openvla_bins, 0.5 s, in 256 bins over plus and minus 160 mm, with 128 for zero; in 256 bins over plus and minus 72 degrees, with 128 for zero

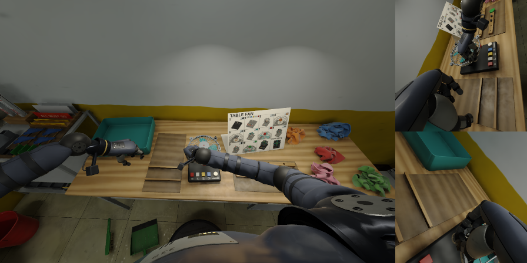R -47 163 756, -3 63 77, -52 -67 53, 2, tips 7 34 123, 16 56 124, 7 45 63, -10 43 56, -22 42 51. L -279 128 585, 0 64 77, -84 42 -35, 26, tips 15 -19 125, 15 -75 125, 6 -43 74, -10 -40 66, -22 -39 59. Camera 823, 0 -64 -77

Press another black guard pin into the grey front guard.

129 118 115 128 128 128 21 120 107 134 125 145 134 128 128 128 128 128 128 128 128 128 128 128 128 128 128 128 68 128 128 128 128 128 128 128 128 128 128 128 128 128 128 128
